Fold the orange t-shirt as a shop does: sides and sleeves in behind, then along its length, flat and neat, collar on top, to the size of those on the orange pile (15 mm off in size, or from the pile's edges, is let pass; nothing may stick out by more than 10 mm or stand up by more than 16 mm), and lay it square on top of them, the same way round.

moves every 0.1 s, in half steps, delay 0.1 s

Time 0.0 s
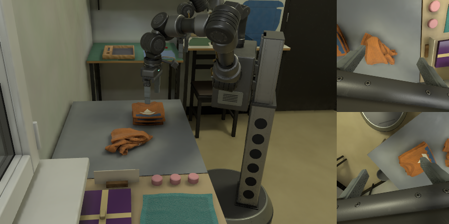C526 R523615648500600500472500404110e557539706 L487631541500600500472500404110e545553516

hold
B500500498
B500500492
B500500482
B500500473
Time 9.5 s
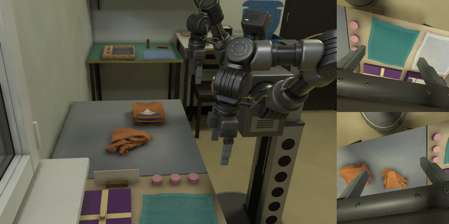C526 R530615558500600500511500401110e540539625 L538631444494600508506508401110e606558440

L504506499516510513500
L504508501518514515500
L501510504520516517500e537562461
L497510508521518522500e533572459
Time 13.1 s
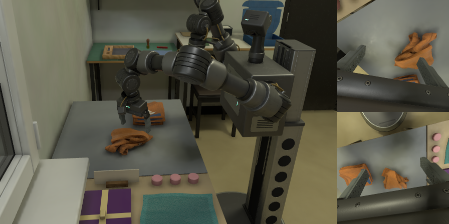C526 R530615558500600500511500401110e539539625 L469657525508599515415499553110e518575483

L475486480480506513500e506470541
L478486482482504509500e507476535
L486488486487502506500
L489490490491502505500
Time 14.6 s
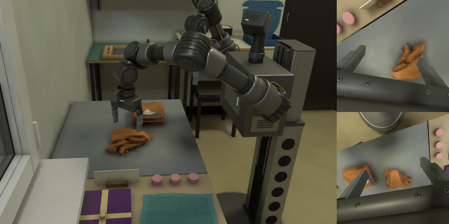C526 R527618560500600500499500400110e536540626 L462654522500600500420500560102e518571493

R470526522500532500493 L484506510500512502496
R470528522500534500500 L484508512500512500500e487516518
R470530522500534500500 L484508514500512500496e485520518
R468530521500534500500 L484510512500510500500
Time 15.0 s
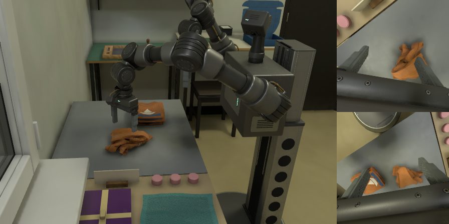C526 R521623564500600500475500403103e529544630 L459656524500600500425500566094e516573497

R469530519500534500495 L486510512500510500497
R471530518502534500500 L486510512500512500500
R473530518502534500500 L486510512500512502496
R473530518500534502500 L486512512500510500500
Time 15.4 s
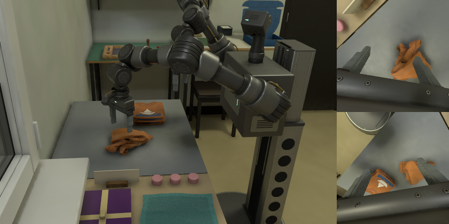C526 R514630568500600500452501412098e524548632 L456658527500600500431500572087e514576501

R473532518500534502495 L486512510500510500496
R471532516500534500500 L486512512500512500500e487520516
R471534516500534500497 L486512512500512502497e485522516
R471534514500534500500 L486514510500510500500
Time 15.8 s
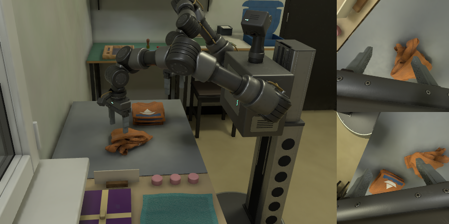C526 R508637572500600500432500427090e518553634 L453660529500600500437500578080e512579505

R473534514500534500496 L486514510500510500496
R473534514500532500500 L488514512500512500500
R474534512500532500497 L488514512500512500497
R474534510500534502500 L488514512500510500500
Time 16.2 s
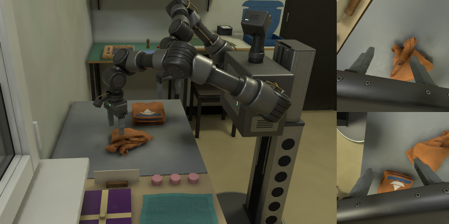C526 R503643575501600500418501443086e514557635 L450663531500600500442500582076e510582508

R472534510500534502497 L488514510498510502496
R474536510500534500500 L488516512500510502500e491520519
R474536510500534500496 L488516512500512500496e491526519
R474536508500534500500 L488516510500512500500
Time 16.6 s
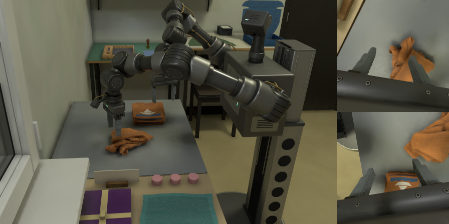C526 R497651577500600500405500468076e508564636 L448667534500600500450500586065e509587513

R472538508500534500497 L488516510500510500497
R475538506500534500500 L488516512500510500500
R475538506500534502496e484524497 L488516512500510500496
R477538506500532502500 L490518513500510500500
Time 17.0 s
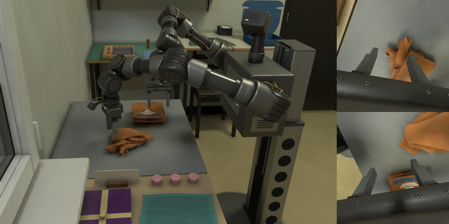C526 R491660578501600500400501493069e503570636 L445670536500600500457500590058e507591518

R477538504500532500495 L490520511500510500496
R477542504500534500500 L488520510500512500500
R477542504500534500496 L488522512500512500497
R475544504500534502500 L490524511500510502500
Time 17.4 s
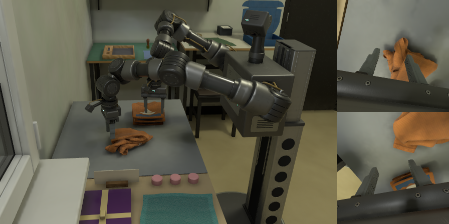C526 R487667579501600500401501514064e500575636 L443674538500600500463500593054e507594521

R477544504500534502495 L490524513500510502496
R477544502500534500500 L490524511500510500500
R477542502500534500496 L490524511500510500497
R479540503500530500500 L490522511500508500500
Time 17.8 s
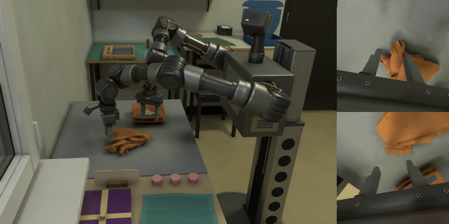C526 R481677580500600500409500541051e496585635 L441679541500600500471500596044e506601526

R484534501500526500500 L493518509500508500500e497528518
R488526500500520502500 L495514505500506500500e497528516
R492518499500512502500 L497510504500504500500e498518510
R496508499500506500500 L500504502e499510506
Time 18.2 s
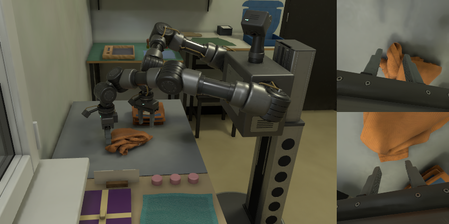C526 R478684581500600500417500556051e494590635 L439683543500600500476500597044e505606529

hold
hold
hold
R500508500 L500508500
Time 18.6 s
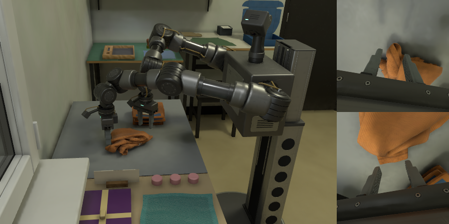C526 R477685580500600500418500557051e493590634 L439683543500600500476500597044e505606529

R500516500 L500518500
R502526500 L500530502
R502532500 L500538502
R502536500 L502542502
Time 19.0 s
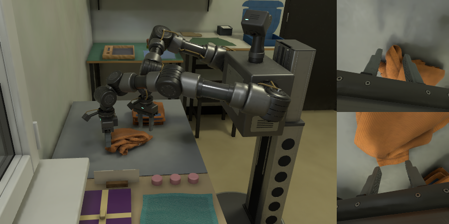C526 R478689581500600500418500557051e493592634 L439688543500600500476500597044e505608529

R502536500500500502500 L502540500
R502528500 L502534500
R502520500 L500524500
R500510500500500500497 L500512500
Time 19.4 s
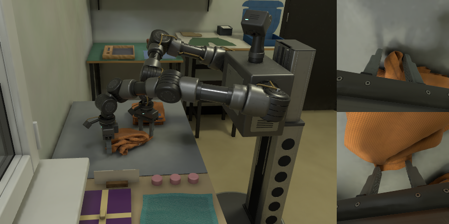C526 R478695581500600500418500557051e491597634 L439696543500600500476500597044e504614529

L500504500
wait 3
R500500500
hold
hold
R500502500 L500500500
R500504500 L500504500
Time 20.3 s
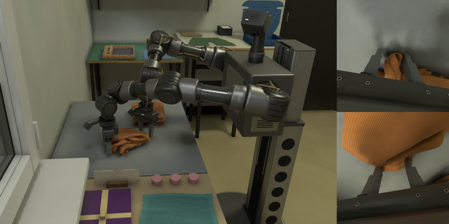C526 R478696581500600500418500557048e491598633 L439697543500600500476500597044e504615529

R500506500 L500506500
R500506500 L500508500
R502506500 L500506500
R502504500 L502506500
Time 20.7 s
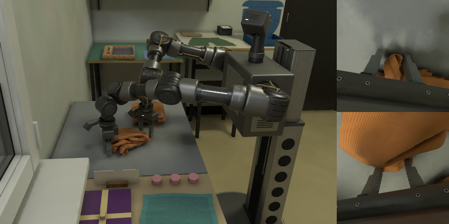C526 R478698581500600500418500557048e491599633 L439698543500600500476500597044e504616529

R500504500 L502506500
R500506500 L500508500
L500508500
hold
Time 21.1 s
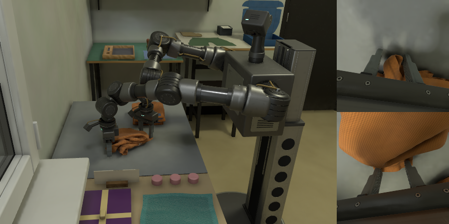C526 R478698581500600500418500557048e491599633 L439699543500600500476500597044e504616529

R500506500500500500493 L500508500500500500494
hold
hold
hold
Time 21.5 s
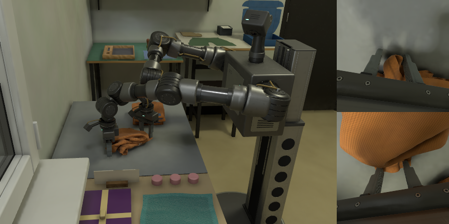C526 R478698581499600500418500557041e491599633 L439699543499600500476500597044e504616529

hold
hold
hold
R498504500500500500503
R498506500500500500494 L500508500500500498494
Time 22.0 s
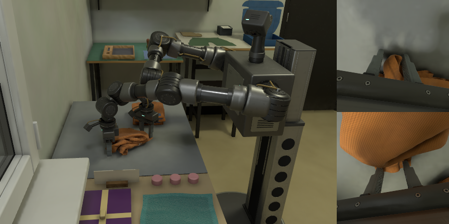C526 R478698581499600500418500557041e491599634 L439699543499600500476500597039e504616529

hold
R500506502502500500490
R500504502502500500496 L500506502
R500504502500500500503
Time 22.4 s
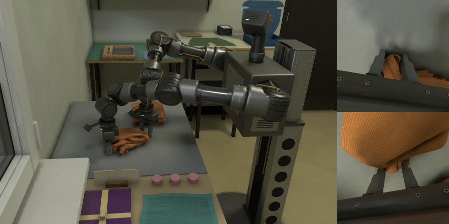C526 R478698580499600500418500557034e491599633 L440699543500600500476500597033e504617529

R500506502 L500508502
R500506502500500500494 L500508500500500500494
R500506500502500498490
R498506500502500498497 L500508500500500500492
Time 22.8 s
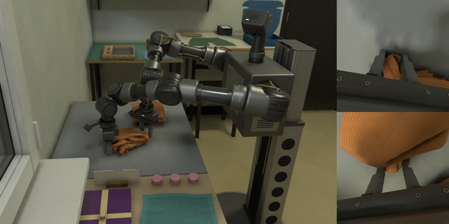C526 R478698580499600499418500557027e491600633 L440699543500600500476500597032e504617529

R498506502500500500504
hold
L498506502
R500506500502500500490 L498506502500500500496
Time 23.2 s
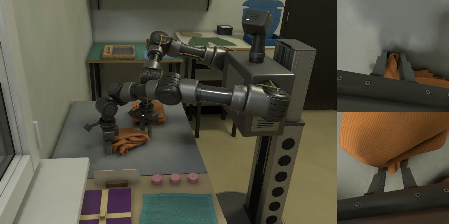C526 R478698580500600499418500557031e491600634 L440699543500600500476500597025e504616529

R500506502502500500490 L498508502
R500506502500500500494
R498506502500500500504
R498506502500500498496 L500508500500500500493
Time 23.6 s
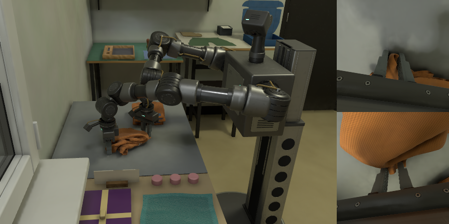C526 R478698580499600499418500557025e491600634 L440699543500600500476500597021e504617529

hold
hold
hold
R500506502502500500493 L500506500500500500496
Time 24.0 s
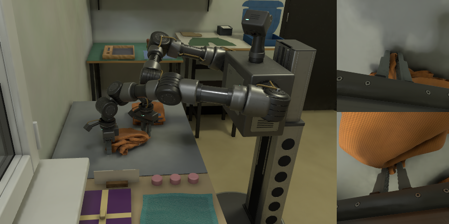C526 R478698580500600499418500557017e491600634 L440699543500600500476500597014e504616529

hold
L500508500
hold
R498506500500500500496 L500508500500500498497
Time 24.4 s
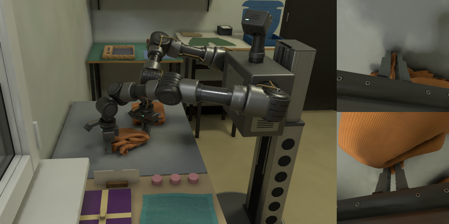C526 R478698581500600500418500557011e491600633 L440699543499600500476500597010e504616529

L500508500500500498497
hold
hold
L498506502500500500495
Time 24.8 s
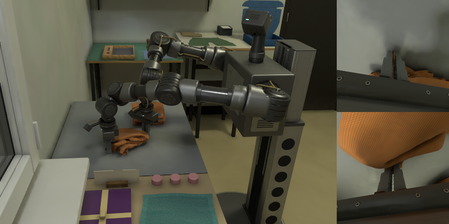C526 R478698580500600500418500557006e491600633 L440699543500600500476500597005e504617529

L498508502
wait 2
L498506500
hold
L498508500
hold
